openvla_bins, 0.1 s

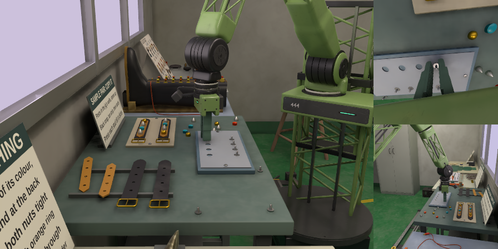R 54 45 1077, 0 95 31, -17 -30 94, 14. Base. Camera 1181, 0 -95 -30

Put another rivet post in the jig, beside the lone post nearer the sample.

128 123 124 128 128 128 34 128 128 128
